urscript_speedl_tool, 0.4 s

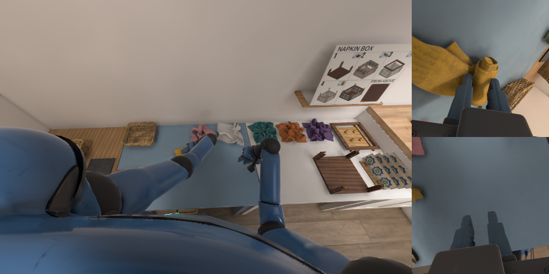R 200 739 341, -29 94 16, 90 32 -28, 22. L -139 868 463, -74 67 1, -64 -71 -29, 24. Base. Camera 1690, 0 83 56, 100 0 0

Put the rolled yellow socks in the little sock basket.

speedl(in_tool([0.000, 0.000, 0.000, 0.00, 0.00, 0.00]), a=5) # right
rq_move(194) # right
speedl(in_tool([-0.001, 0.002, -0.060, 0.00, 0.00, 0.00]), a=5) # left
rq_move(174) # left
set_base([0.000, 0.000, 0.000])
